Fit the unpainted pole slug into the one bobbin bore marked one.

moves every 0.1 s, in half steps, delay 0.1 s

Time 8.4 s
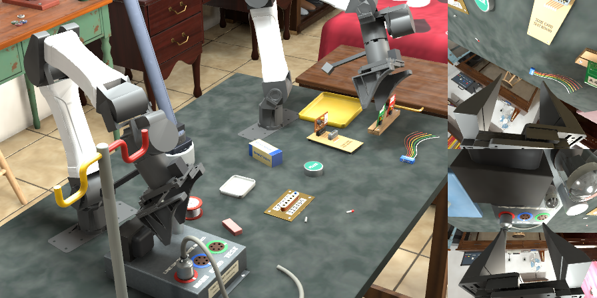C529 R468698532552582476529510595075 L580699651511580441561542568075

hold
L491500485501502498500
L478498465500508494493
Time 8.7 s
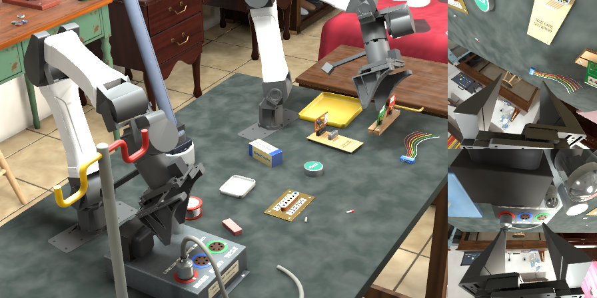C529 R468698532552582476529510595075 L580699651511580441561542567075

L460498438501516487500
L442500414501526483487
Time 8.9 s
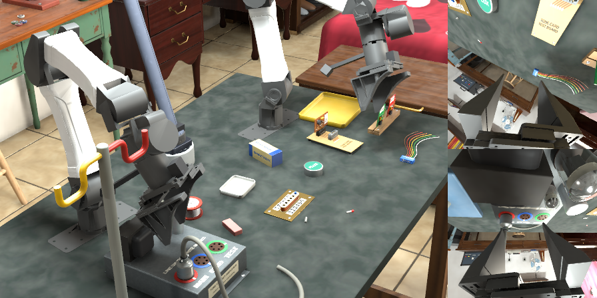C529 R468698532552582476529510595075 L578699647511580440564540565068

L433506399503532482500
L431516394504536480487
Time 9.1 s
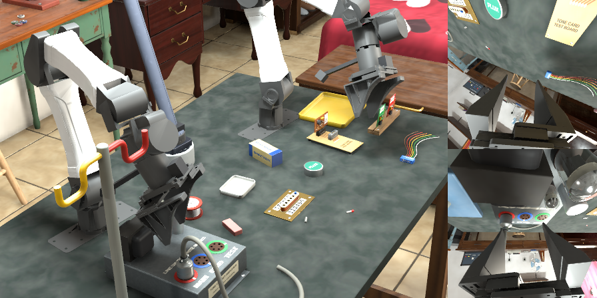C529 R468698532552582476529510595075 L572699638509579439573536558055

L432514392502538479500
L435508391498538478487
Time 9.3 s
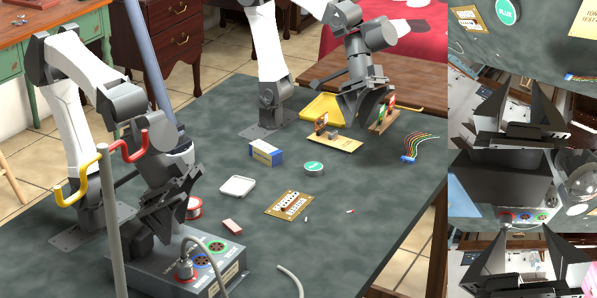C529 R468698532552582476529510595075 L565700627507579439582530548042

L433508388497542477500
L434508386494544474493
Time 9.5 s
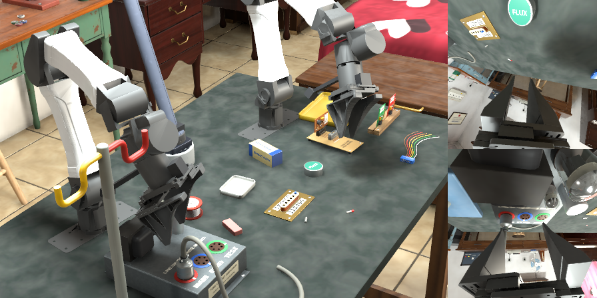C529 R468698532552582476529510595075 L559701617504578438590524536029

L438508388490544472500
L437510385485546472500
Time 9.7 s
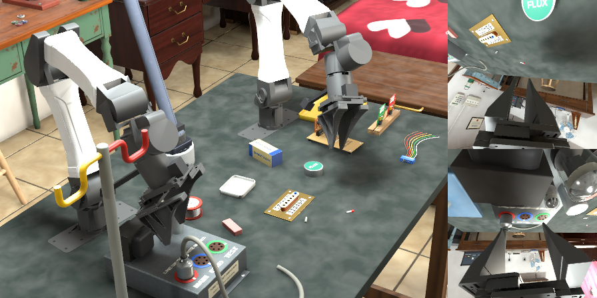C529 R468698532552582476529510595075 L552703607501577436596518522022

L435518385482546475500
L433530388481546479500
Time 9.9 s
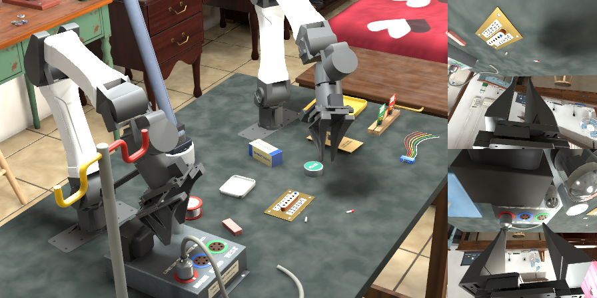C529 R468698532552582476529510595075 L545704597497574433599510506022

L440544408483542482500
L453554435486534486500
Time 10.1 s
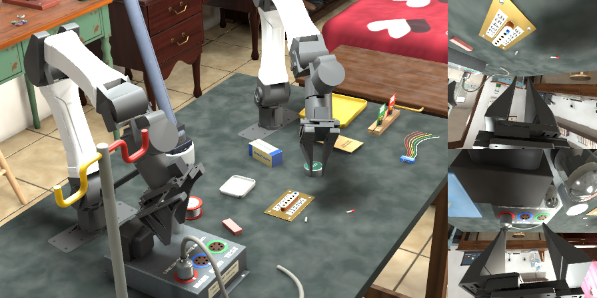C529 R468698532552582476529510595075 L540707589492571430600505494022

L469550459490524492500
L482546480
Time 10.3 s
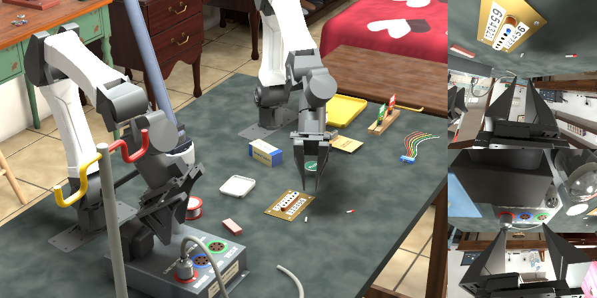C529 R468698532552582476529510595075 L536712581487567427598499481022

L489538495501506498500
L492530503
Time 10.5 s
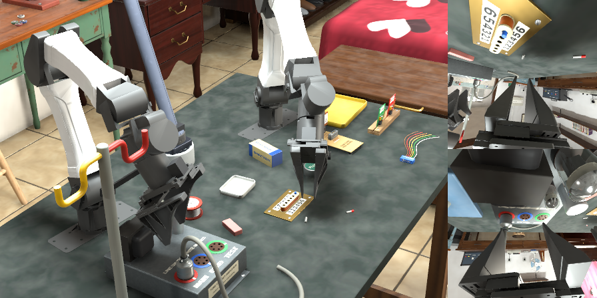C529 R468698532552582476529510595075 L535715579486566426598497479022

hold
hold
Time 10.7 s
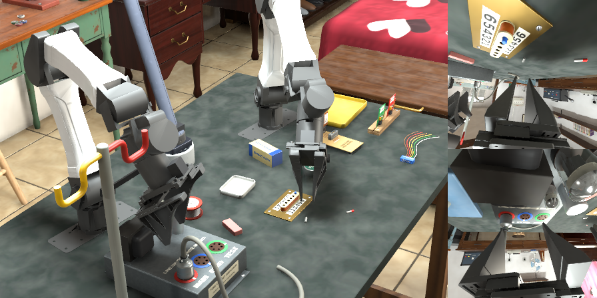C529 R468698532552582476529510595075 L534716579486566427598497478022

hold
L495522502503502503500
L494528500
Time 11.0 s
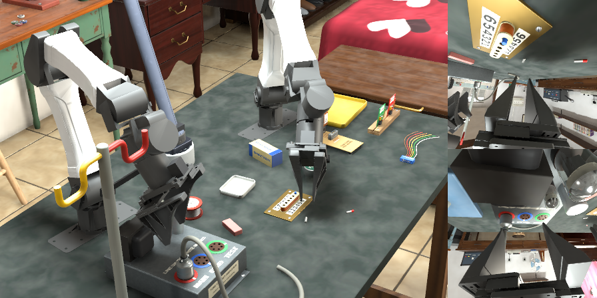C529 R468698532552582476529510595075 L534716579486566427598497478022

L491536496504502506500
L493536497
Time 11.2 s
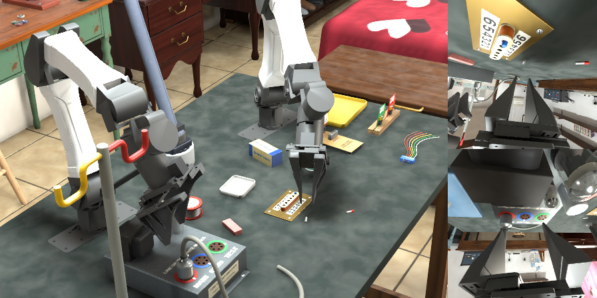C529 R468698532552582476529510595075 L534718579485567427598498478022

L492538499
L494536500501502503500
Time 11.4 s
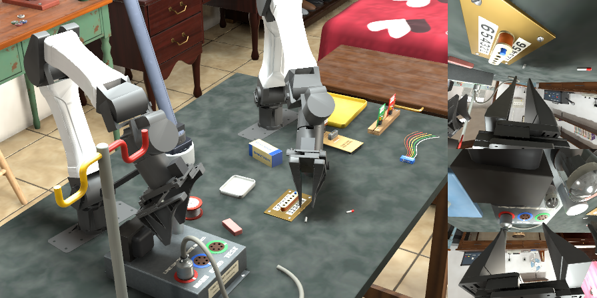C529 R468698532552582476529510595075 L534720578484567428598500478022

L494536500
L493534501
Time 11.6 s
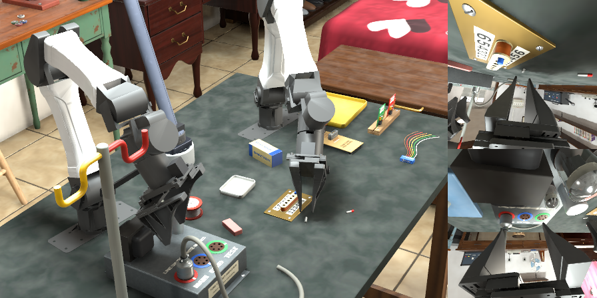C529 R468698532552582476529510595075 L534723578484567427597500478022

L494530504
L494524504502504501500
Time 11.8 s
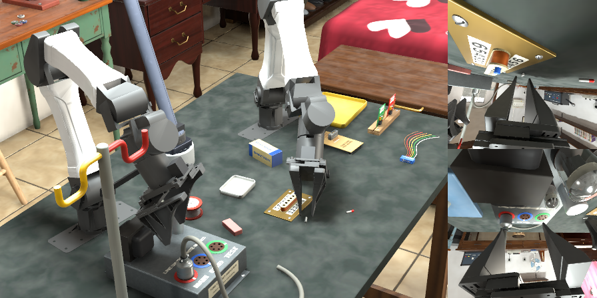C529 R468698532552582476529510595075 L534725578483567427597500477022

L494518504
hold
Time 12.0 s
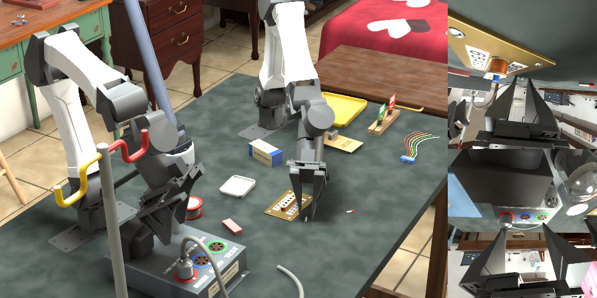C529 R468698532552582476529510595075 L534726578483567427597500477022

hold
L496522509506502502500
L497526512506500500478
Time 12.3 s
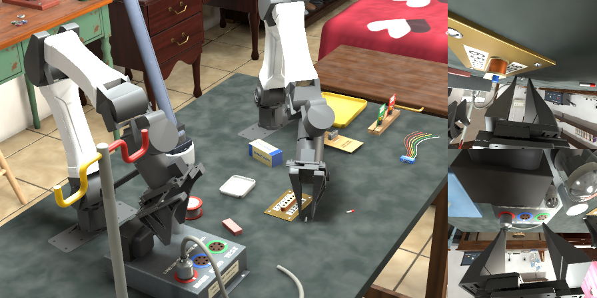C529 R468698532552582476529510595075 L534726578483567427597499477022

L495528513
L501528513506500500500
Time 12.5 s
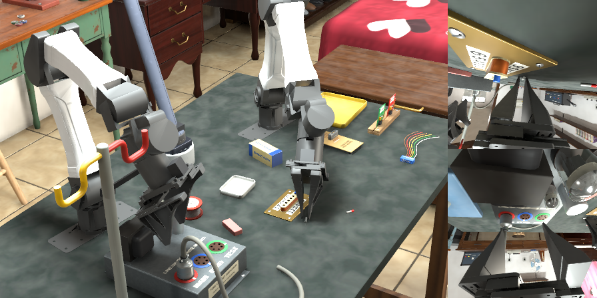C529 R468698532552582476529510595075 L533726578483566427597499477004

L498528514508500501500
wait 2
L503512510513492512500
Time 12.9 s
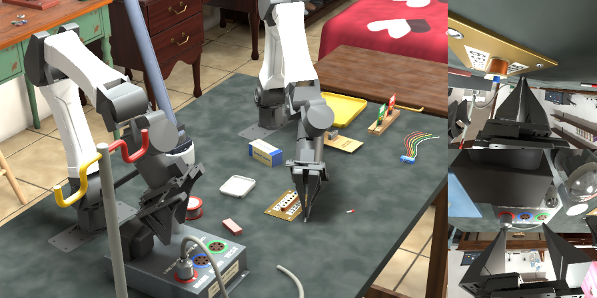C529 R468698532552582476529510595075 L533726577483566427597499477004

L501498507518484525500
L497488507529476540500
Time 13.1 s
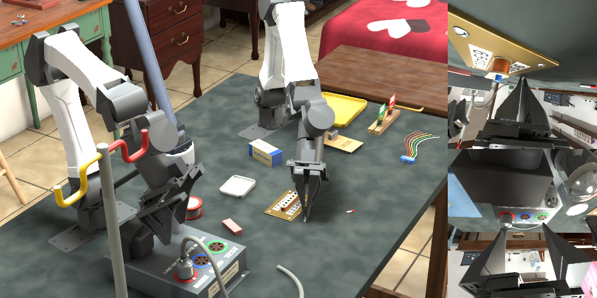C529 R468698532552582476529510595075 L534726578482568428598504480004

L496482505534468549500
L493476506539460553500
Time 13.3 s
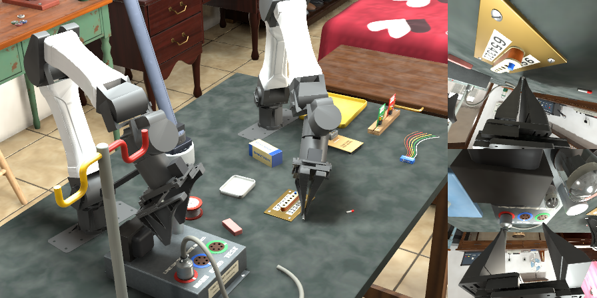C529 R468698532552582476529510595075 L533725579480571432598515486004

L490472509541458553500
L490474509541456553500
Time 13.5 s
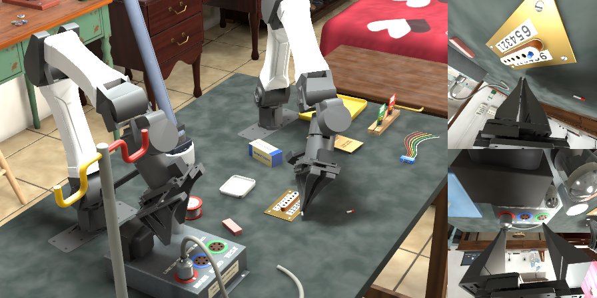C529 R468698532552582476529510595075 L532723580476575439595532502004

L490478509541456552500
L489480511544454551500
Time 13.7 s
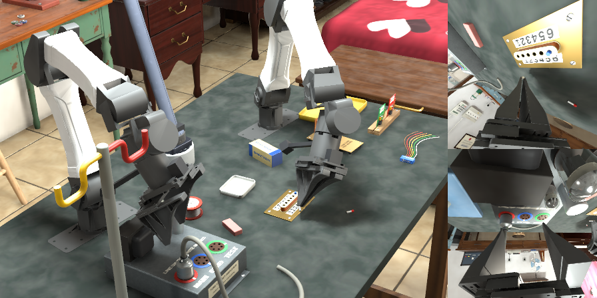C529 R468698532552582476529510595075 L531719581469579447583549525004

L487480510547454549500
L487480510546454547500
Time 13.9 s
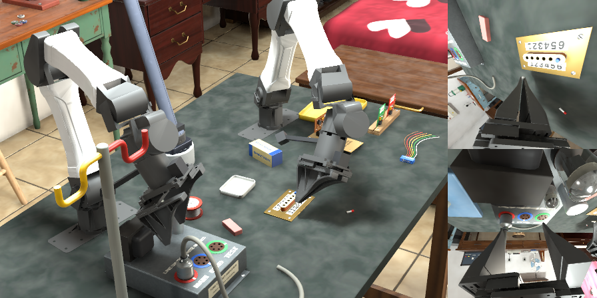C529 R468698532552582476529510595075 L530717582464581454569557545004

L488482508546452545500
L490484509548450546500
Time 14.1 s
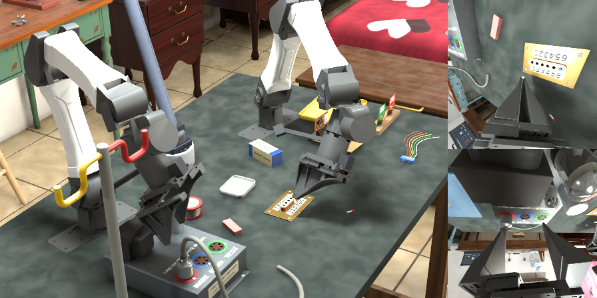C529 R468698532552582476529510595075 L528715584458582460552557563004

L490486509549450544500
L490490509550450542500
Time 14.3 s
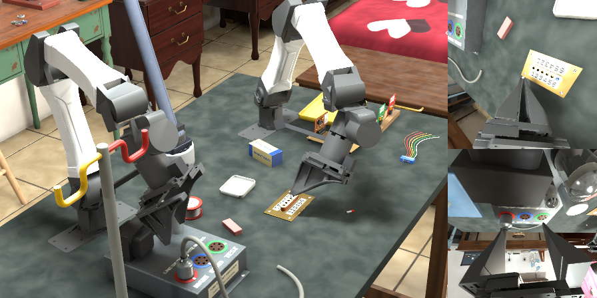C529 R468698532552582476529510595075 L527714585453581466532552579004

L488492508552450541500
L489500511555450540500
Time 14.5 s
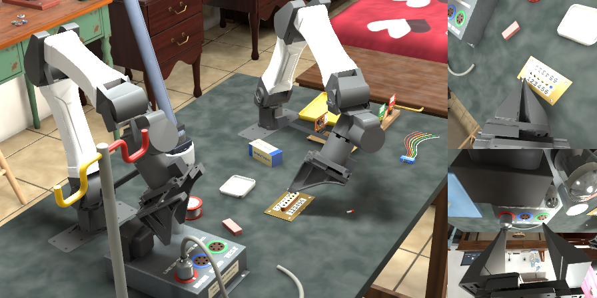C529 R468698532552582476529510595075 L526712586447580471512540591004

L488506513556452538500
L491514511549458533500
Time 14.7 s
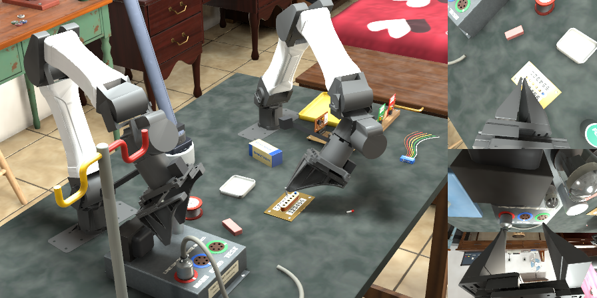C529 R468698532552582476529510595075 L525712587442578476492524597004

L492520510541466527500
L495528507527478520500
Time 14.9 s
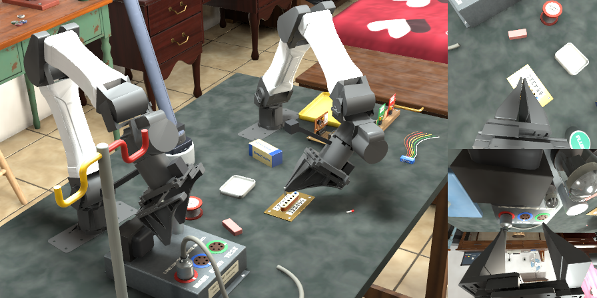C529 R468698532552582476529510595075 L524713587437575479478509597004

L498530504
L500524504507494505500
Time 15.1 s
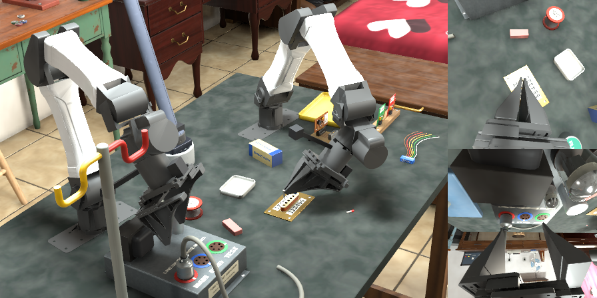C529 R468698532552582476529510595075 L523714587435573480472501596004

L501516503
hold
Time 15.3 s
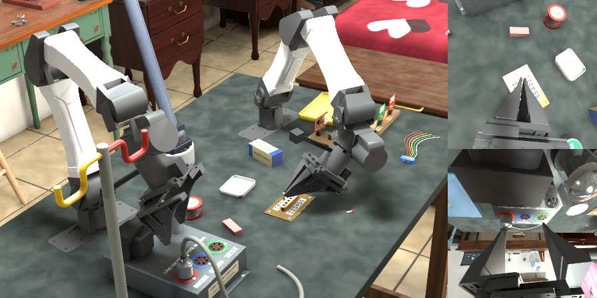C529 R468698532552582476529510595075 L523716588435573480471500596004

hold
L502512501501500503500
L503518499500500504500
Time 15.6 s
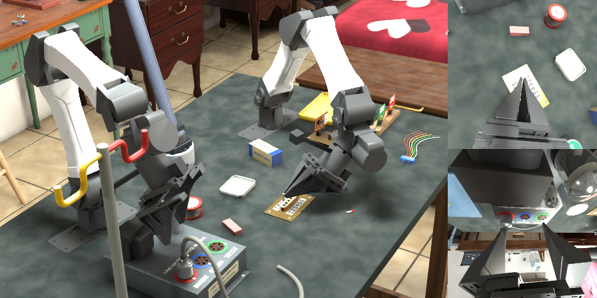C529 R468698532552582476529510595075 L523716588435573481471500596004

L504520500
L504516500498500504500
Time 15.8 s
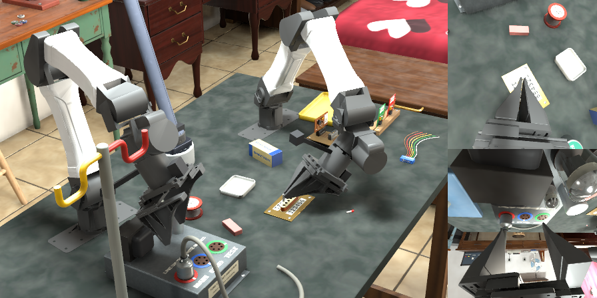C529 R468698532552582476529510595075 L523717588434573481472500596004

L502512501
hold
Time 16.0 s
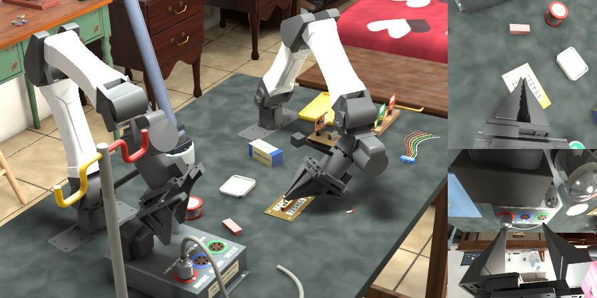C529 R468698532552582476529510595075 L524718588434573481472500596004

hold
L498512504501504503500
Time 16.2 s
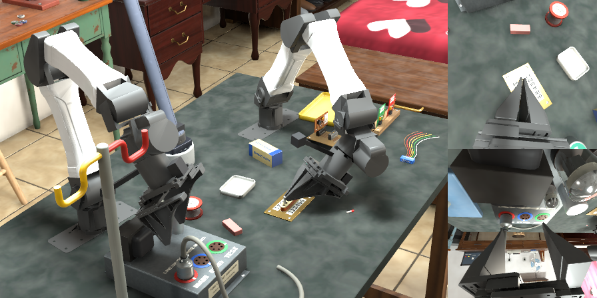C529 R468698532552582476529510595075 L524718587434573480472501596004

L498514506498506504500
L498512504
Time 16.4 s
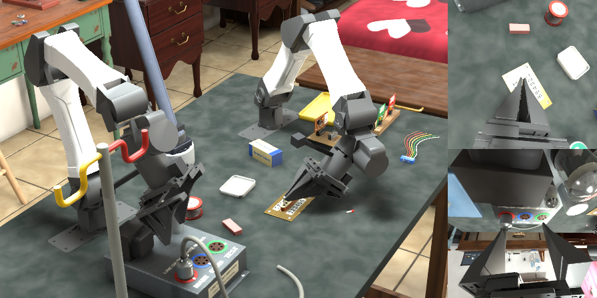C529 R468698532552582476529510595075 L523719588434572481473500596004

hold
hold
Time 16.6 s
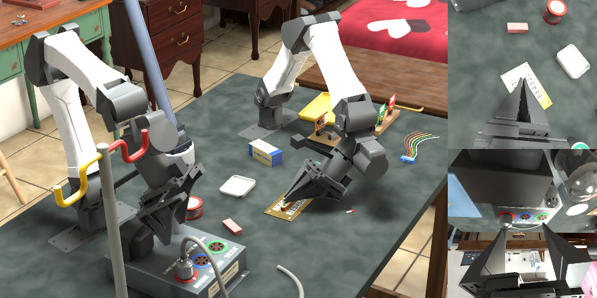C529 R468698532552582476529510595075 L523719588433572481474501597004

L505514498503500499500
L508524497505500493500
L510532502506500492500
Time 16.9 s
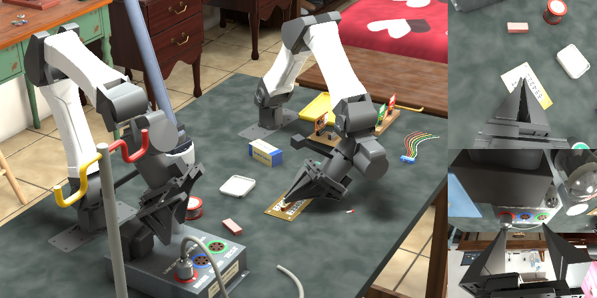C529 R468698532552582476529510595075 L523720588433572482474501597004

L511538509508500490500
L507540516510502491500
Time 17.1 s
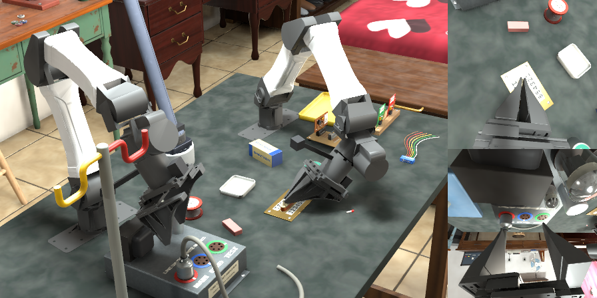C529 R468698532552582476529510595075 L524720588434573482474501597004

L504540521512504492500
L506538522
hold
L504540521
L504540521
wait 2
L504522512508502497510
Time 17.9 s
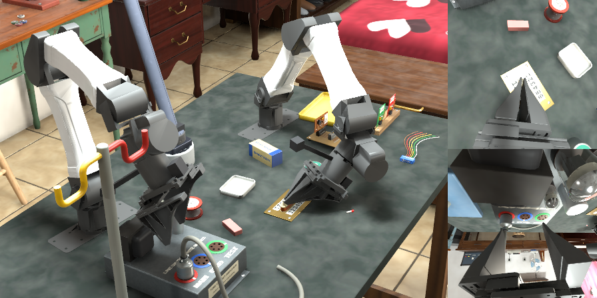C529 R468698532552582476529510595075 L523721588434573482475500597004

L500506504503500499509
L501504503
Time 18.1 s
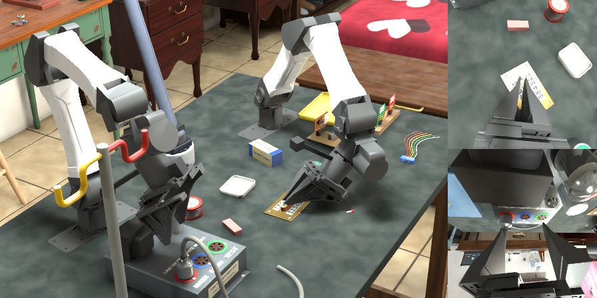C529 R468698532552582476529510595075 L523720588434573483475500597013

L503506503501500498500
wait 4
L489496500498502504500
